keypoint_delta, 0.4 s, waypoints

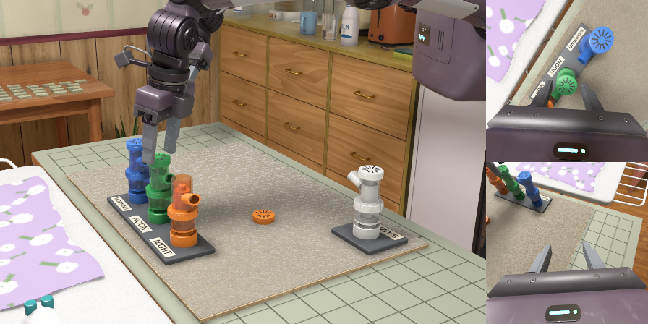R -162 347 1413, -36 71 -61, -86 0 51, 58. L -141 364 1033, -15 99 8, 47 0 88, 54. Base. Camera 1371, 0 35 94, 100 -1 0

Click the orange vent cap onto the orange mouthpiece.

R500500500501500500501500500 L550499504504500505499502498 B500500500
